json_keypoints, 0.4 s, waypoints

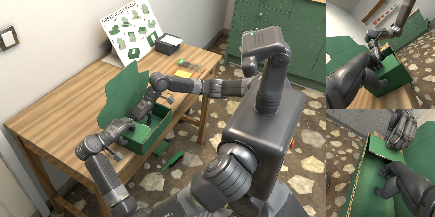R 481 -6 857, 0 1 -100, 31 95 1, 40, tips 16 21 124, 21 76 125, 4 76 125, -12 77 122, -28 79 109. L 465 112 924, 1 -51 -86, -2 86 -51, 39, tips 15 -20 124, 21 -75 125, 4 -73 124, -12 -75 122, -28 -76 109. Base. Camera -45 657 1767, 39 -61 -69, -85 -53 0
{"right": {"points": [481.1, -6.5, 977.1, 472.0, -33.9, 856.9, 490.2, 22.8, 857.3], "thumb": [15.8, 21.5, 123.7], "index": [20.8, 75.6, 125.3], "middle": [4.4, 76.5, 125.1], "ring": [-12.4, 77.2, 121.6], "little": [-27.7, 79.0, 109.0]}, "left": {"points": [463.1, 173.1, 1026.9, 464.3, 137.6, 908.5, 465.4, 86.5, 938.8], "thumb": [14.8, -19.7, 124.3], "index": [21.0, -74.9, 125.2], "middle": [4.3, -73.2, 124.2], "ring": [-12.4, -74.8, 121.5], "little": [-27.7, -76.4, 109.0]}, "base": [0.0, 0.0, 0.000]}

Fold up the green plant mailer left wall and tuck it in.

{"right": {"points": [481.0, -8.1, 961.4, 469.8, -41.2, 842.1, 489.7, 20.2, 840.7], "thumb": [14.5, 16.1, 124.7], "index": [20.8, 74.6, 125.3], "middle": [4.6, 77.6, 125.3], "ring": [-12.4, 76.7, 120.9], "little": [-26.9, 78.6, 109.0]}, "left": {"points": [466.7, 145.5, 997.0, 466.4, 140.4, 873.4, 467.9, 82.5, 890.6], "thumb": [15.2, -20.2, 124.3], "index": [21.0, -74.6, 125.3], "middle": [4.2, -75.6, 126.1], "ring": [-12.5, -74.6, 121.5], "little": [-27.6, -76.8, 108.7]}}
